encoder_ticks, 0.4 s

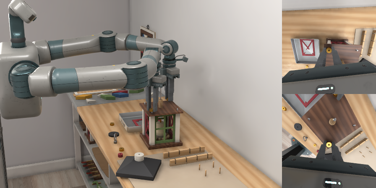R joints 95 22 -92 90 -86 90 -156, 641 -76 204, 0 0 -100, 69 -72 0, 22. L joints 96 7 -98 52 99 -88 55, 769 50 204, 1 0 -100, 18 -98 0, 23. Torso joints 733. Base. Camera 89 -1940 918, 25 92 -31, 97 -26 -1
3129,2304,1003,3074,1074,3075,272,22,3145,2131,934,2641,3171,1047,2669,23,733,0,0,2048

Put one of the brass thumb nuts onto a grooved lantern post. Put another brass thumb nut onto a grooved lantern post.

3129,2304,1003,3074,1074,3076,272,0,3143,2131,934,2642,3171,1048,2669,0,733,0,0,2048
